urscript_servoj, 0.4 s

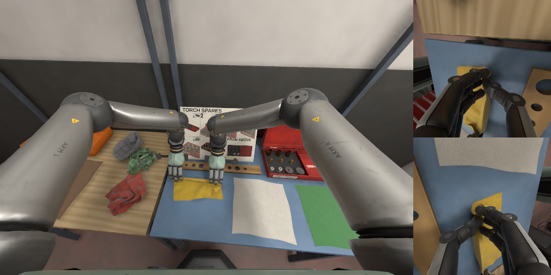R joints 97 4 -130 77 -58 41 -13, 466 -44 38, -45 3 -89, -89 6 45, 0, tips 0 -8 144, 23 -3 144, 0 9 147, -23 1 145. L joints 96 13 -128 76 -71 36 -35, 482 146 40, -44 4 -90, 89 -6 -44, 0, tips 0 10 145, 23 4 144, 0 -8 148, -23 0 145. Torso joints 792. Base. Head 0 45. Camera 138 0 671, 70 0 -71, 0 -100 0
servoj([1.6972, 0.0635, -2.2760, 1.3383, -1.0161, 0.7221, -0.2310]) # right
rq_move(255) # right
set_thumb([0.000, -0.008, 0.144]) # right
set_index([0.023, -0.003, 0.144]) # right
set_middle([0.000, 0.009, 0.147]) # right
set_ring([-0.023, 0.001, 0.145]) # right
servoj([1.6724, 0.2298, -2.2373, 1.3296, -1.2334, 0.6255, -0.6171]) # left
rq_move(255) # left
set_thumb([0.000, 0.010, 0.145]) # left
set_index([0.023, 0.004, 0.144]) # left
set_middle([0.000, -0.008, 0.148]) # left
set_ring([-0.023, 0.000, 0.145]) # left
set_torso([0.792])
set_base([0.000, 0.000, 0.0000])
set_head([0.0002, 0.7855])

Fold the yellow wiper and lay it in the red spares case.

servoj([1.6513, 0.0391, -2.2643, 1.2407, -1.0813, 0.7545, -0.3122]) # right
set_thumb([0.000, -0.002, 0.141]) # right
set_index([0.023, -0.003, 0.145]) # right
set_middle([0.000, 0.000, 0.144]) # right
set_ring([-0.023, -0.001, 0.144]) # right
servoj([1.6514, 0.1863, -2.2681, 1.2478, -1.2436, 0.6708, -0.6602]) # left
set_thumb([0.000, 0.002, 0.141]) # left
set_middle([0.000, 0.002, 0.144]) # left
set_ring([-0.023, 0.002, 0.144]) # left
set_torso([0.791])
set_base([0.000, 0.000, -0.0005])
